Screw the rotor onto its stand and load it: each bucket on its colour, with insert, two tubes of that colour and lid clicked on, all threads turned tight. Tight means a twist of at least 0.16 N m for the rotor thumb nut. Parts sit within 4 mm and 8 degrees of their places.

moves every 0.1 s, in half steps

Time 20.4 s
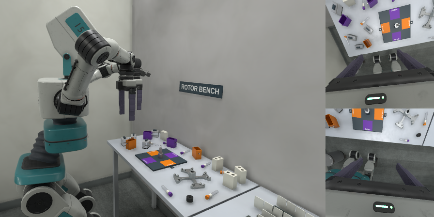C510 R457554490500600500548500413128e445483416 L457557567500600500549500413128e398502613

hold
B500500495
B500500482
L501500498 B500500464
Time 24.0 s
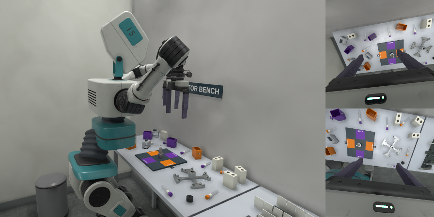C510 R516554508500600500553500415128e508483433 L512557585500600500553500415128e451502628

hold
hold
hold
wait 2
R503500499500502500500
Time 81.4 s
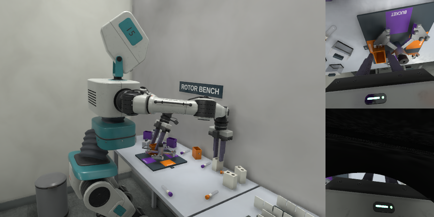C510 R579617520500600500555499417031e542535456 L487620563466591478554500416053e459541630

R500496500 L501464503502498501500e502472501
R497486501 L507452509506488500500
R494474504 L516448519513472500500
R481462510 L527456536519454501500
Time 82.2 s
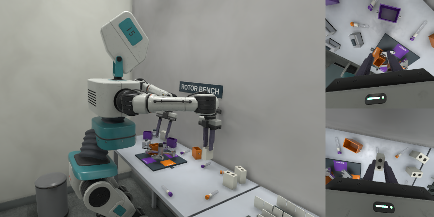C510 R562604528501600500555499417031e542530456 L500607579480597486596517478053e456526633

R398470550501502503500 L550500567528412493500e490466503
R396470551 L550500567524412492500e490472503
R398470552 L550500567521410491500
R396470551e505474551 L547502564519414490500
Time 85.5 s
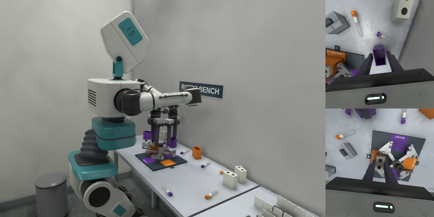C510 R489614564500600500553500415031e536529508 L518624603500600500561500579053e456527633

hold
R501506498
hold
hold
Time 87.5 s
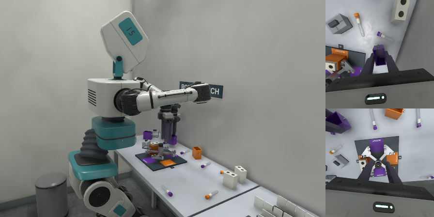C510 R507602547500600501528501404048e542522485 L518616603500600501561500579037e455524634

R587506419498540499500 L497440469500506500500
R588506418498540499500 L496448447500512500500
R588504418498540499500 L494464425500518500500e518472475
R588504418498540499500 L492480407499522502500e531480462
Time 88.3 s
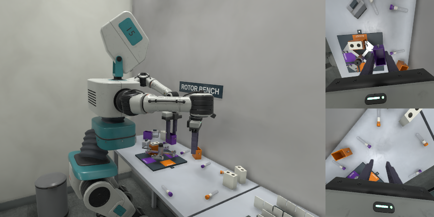C510 R546604511500600501466500406048e535528438 L515605567500600501581499559037e465515620

R587506419498540499500e470504448 L493506431497514501500
R587504419499540497500e473506458 L497510456498510499500
R587504419498540499500 L499510478
R587504419498540499500 L498506493500502500500
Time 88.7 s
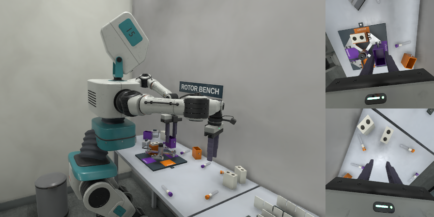C510 R566605493499600500439500421048e529529428 L514607558500600500585500553037e469517614

R584506424499536497500
R574510432501532498500 L500502500
R558514447501526498500
R538516465498518499500
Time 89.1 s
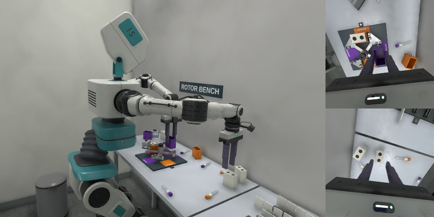C510 R580608479500600501422500437048e527531426 L514607558500600501585500553037e469517614

R521512482498510499500
R508508495
hold
R499502502
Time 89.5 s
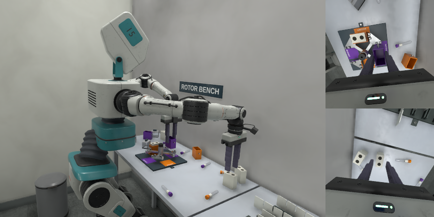C510 R582609477500600500421500439048e528531427 L514607558500600501585500553037e469517614

hold
hold
hold
R500502500 L500500500
R500508500 L500504500
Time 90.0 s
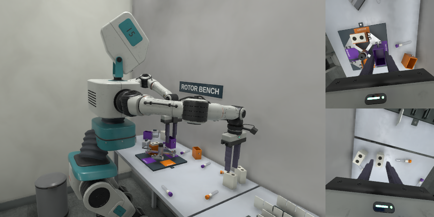C510 R582610477500600500421500439048e528531427 L514607558500600501585500553037e469517614

R499520502 L500516500
R499530502501500498500 L502528501
R500530500 L502538501
R500524500 L500544500
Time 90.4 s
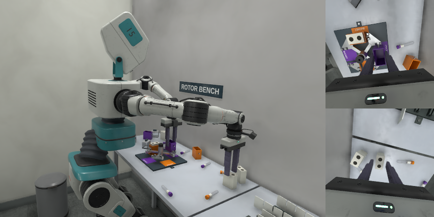C510 R582615478501600500421501439048e528533427 L514614558500600501585500553037e470520613

R500516500 L500540500
R500508500 L500532500e507512494
L500524500
L500516500
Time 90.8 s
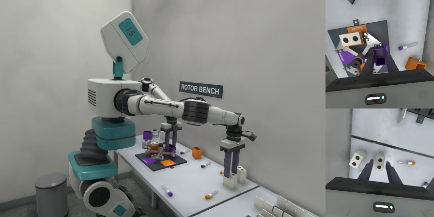C510 R582617478501600500421501439048e528533427 L514621558500600501585500553037e471524612

hold
L500504500
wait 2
R500500500500498500480 L497506501500498500517
hold
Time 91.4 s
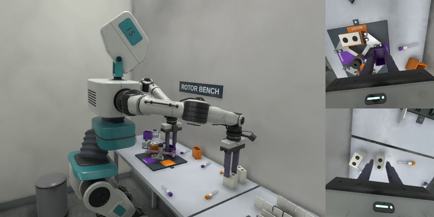C510 R582617478501600500421501438048e528533427 L514621558500600501584500554037e471524612

hold
hold
L500504500
hold
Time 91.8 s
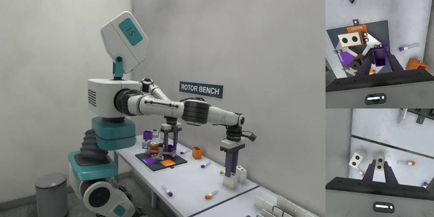C510 R582617478501600500421501438031e528533427 L514622558500600501584500554054e471525612

R500500500500500500494
R500496500 L500496500
R499492502 L500490500
R498480506 L497472501
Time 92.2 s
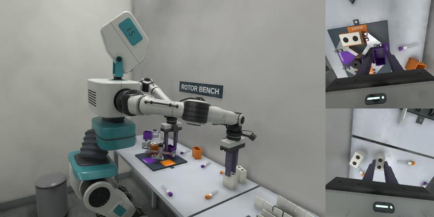C510 R582616478501600500421501438031e528533427 L514621558500600501584500554054e471524612

R492468510500502500500 L497454503
R475460527 L493440514500498500500
R459460547 L485436529499494502500
R443466568500502500500 L474450554500488500500
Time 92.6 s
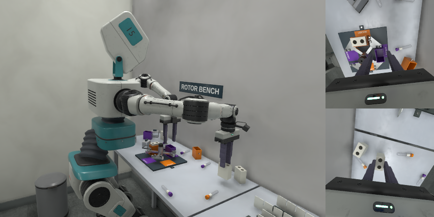C510 R575608486501600500421501439031e528531427 L511607563500600500582500557054e467517617

R428476584499504502500e515482523 L461472575500484500500
R423480593499504502500 L455490592500480500500
R420482594 L450500601499478502500e427486571
R418484593500502500500 L447504602499476502500
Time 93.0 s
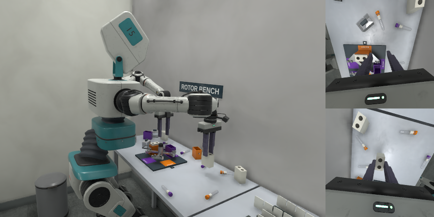C510 R558603506501600499419500441031e533527434 L501605584500600500572500569054e453512632

R420482594502504501500 L447504602502476501500
R420484594501504503500 L447504604502476501500
R420484594501504503500 L447502604501476503500
R420482594502504501500e524478590 L447504604499478502500e408506541
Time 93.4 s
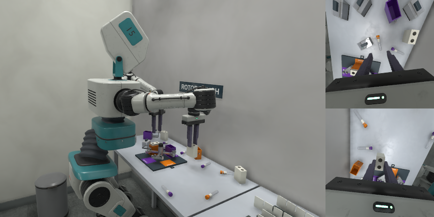C510 R540600527500600499417500444031e540524450 L489606607500600500558500581054e433513645

R420482594502504501500e520476597 L448504605500478500500e405504533
R420482594502504501500e512480605 L447502604502478501500
R423484593e505484608 L448504600502478501500
R430488585502502501500e497486599 L453508591502478501500
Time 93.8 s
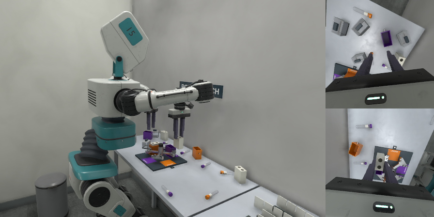C510 R525596546500600499416500445031e543519474 L479607627501600499546500589054e411516652

R439494573502504501500 L460510579502482501500e439528509
R455502552 L473512556502488501500e457534507
R473508533 L483514534502492501500
R488508515 L493510514
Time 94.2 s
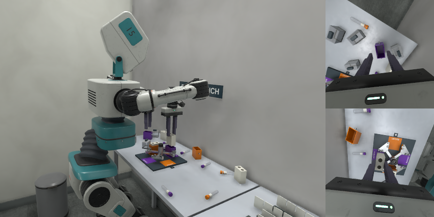C510 R514597558500600500415500447031e541519489 L472610640500600500536500593054e401522653

L498506506
R500502500
L500502500
hold
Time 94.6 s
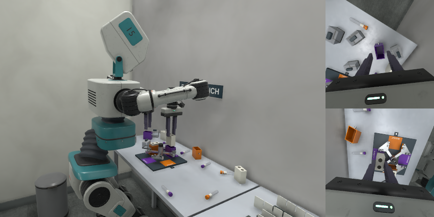C510 R514597558500600500415500447031e541519489 L472610641500600500536499593054e401522653

hold
R500502500 L501502498
R500504500 L503508499
R500508500 L502522501497500501500
R500514500 L502534501
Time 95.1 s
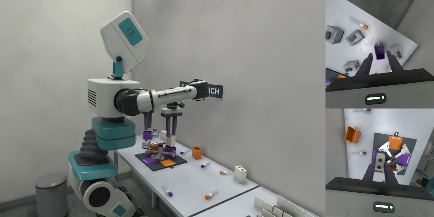C510 R514598558500600500415500447031e541520489 L472613641500600500536500593054e402523653

R502524501 L501540498500498500500
R502532501 L501542498
R500538500 L500536500
R499544502 L500528500
